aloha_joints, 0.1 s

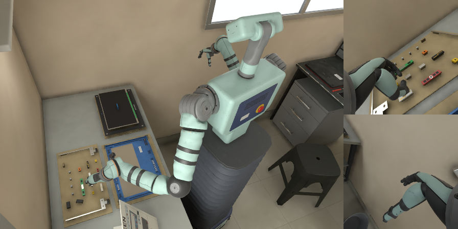R joints 20 18 4 115 56 -119 49, 466 -277 1061, 0 0 -100, 100 0 0, 81, tips 13 -10 103, 18 89 104, 3 90 105. L joints -34 32 25 98 32 -55 79, 178 620 868, 24 -7 -97, -26 -97 0, 5, tips 15 -26 91, 15 -52 92, 5 -37 63. Torso joints 401. Base. Camera -448 761 2005, 51 -45 -73, -59 -80 9
[-0.591, 0.550, 0.445, 1.712, 0.562, -0.958, 1.382, 0.07, 0.015, -0.026, 0.091, 0.015, -0.052, 0.092, 0.005, -0.037, 0.063, 0.342, 0.313, 0.072, 2.011, 0.983, -2.085, 0.862, 1.00, 0.013, -0.010, 0.103, 0.018, 0.089, 0.104, 0.003, 0.090, 0.105, 0.401, 0.000, 0.000, 0.000]

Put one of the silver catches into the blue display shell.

[-0.555, 0.580, 0.436, 1.584, 0.574, -0.819, 1.319, 0.07, 0.015, -0.026, 0.091, 0.015, -0.052, 0.092, 0.005, -0.037, 0.063, 0.343, 0.313, 0.073, 2.012, 0.984, -2.085, 0.862, 1.00, 0.013, -0.010, 0.103, 0.018, 0.089, 0.104, 0.003, 0.090, 0.105, 0.401, 0.000, 0.000, 0.000]
